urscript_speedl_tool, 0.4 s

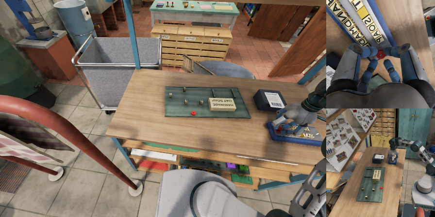R 595 587 338, -1 100 0, -100 -1 -9, 30, tips 0 -24 157, 24 0 157, 0 25 157, -24 0 158. Base. Camera 651, 0 79 61, 100 0 0

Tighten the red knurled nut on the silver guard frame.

speedl(in_tool([0.001, 0.002, 0.017, 0.00, 0.00, -1.44]), a=5)
rq_move(207)
set_thumb([0.000, 0.000, 0.000])
set_index([0.000, 0.000, 0.000])
set_middle([0.000, 0.000, 0.000])
set_ring([0.000, 0.000, 0.000])
set_base([0.000, 0.000, 0.000])
